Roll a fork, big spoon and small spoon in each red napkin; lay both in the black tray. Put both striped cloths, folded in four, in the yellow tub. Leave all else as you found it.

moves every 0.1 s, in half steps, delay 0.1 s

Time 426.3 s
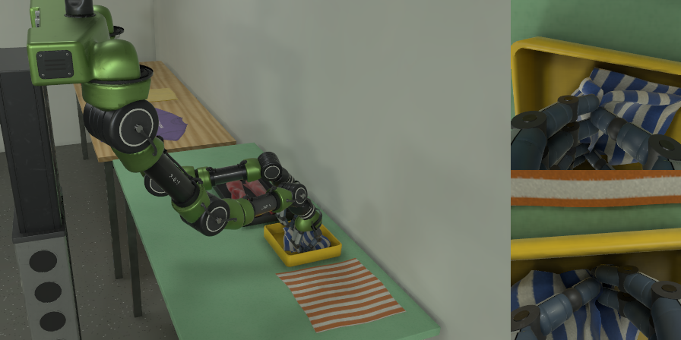C525 R549748627498600503408500460000t500495641i512508644m488507644e472676559 L537737651508599491589497545000t500504642i512494645m488497644e432686631

Rm500493498
R498504496
Rt500507498
hold
Rt500507497i500493498
Rt500508496i500492497m500492497
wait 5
R498498498
R498496496
R498490496
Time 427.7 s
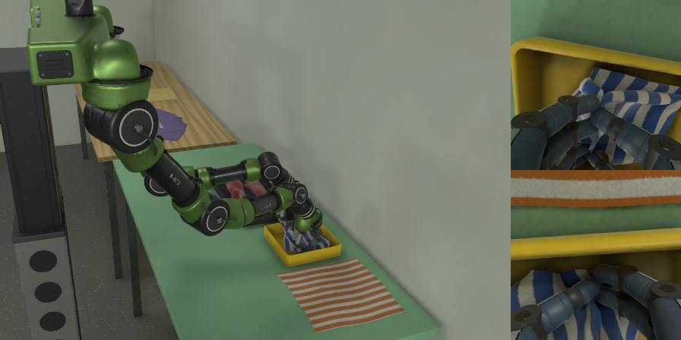C525 R549748627498600503408500460000t500495642i512508645m488507644e472676559 L537737651508599491589497545000t500504642i512494645m488497644e432686631

R498486496
R498480498
R498474498
R498472498
R498472498
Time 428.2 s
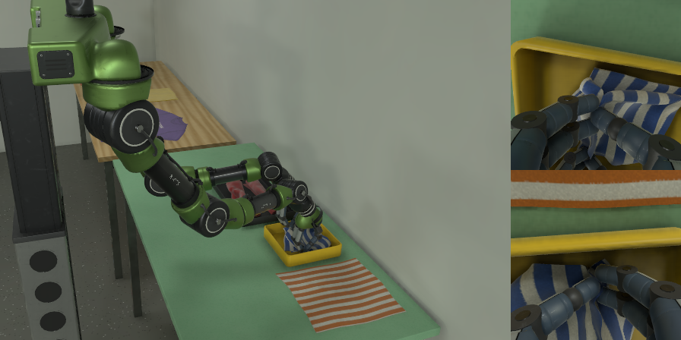C525 R549745627498600503408500460000t500495642i512508645m488507645e471676559 L537737651508599491589497545000t500504642i512494645m488497644e432686631

R498472500
R498472500
R498474500
R498478498500502498500
R498480498
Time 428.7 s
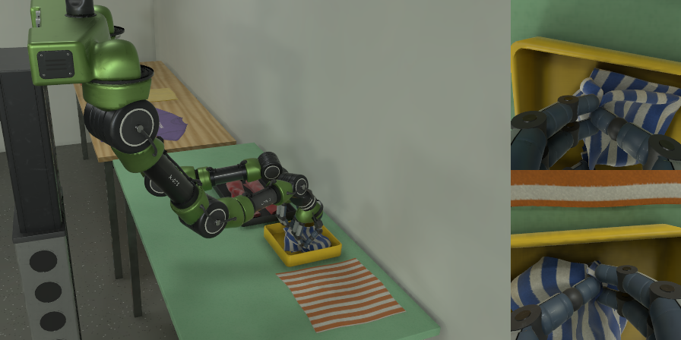C525 R549740627498600503408500460000t500495642i512508645m488507645e471677558 L537738651508599491589497545000t500504642i512494645m488497644e432686631

R498484498i500492497
R498488498500500500500
hold
R498496498
hold
hold
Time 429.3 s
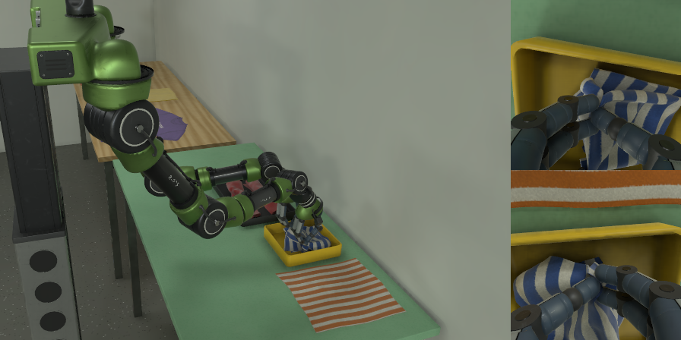C525 R549738627499600503408500461000t500495642i512508645m488507645e471677558 L537737651508599491589497545000t500504642i512494645m488497644e432686631

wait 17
L498496498
L498494498t500498499i500504498m500500499
L498490500t500509502i500493500m500490502
L496488502t500510503i500493501
L496484504t500517503i500485501m500486502
L496484504t500511502i500490501
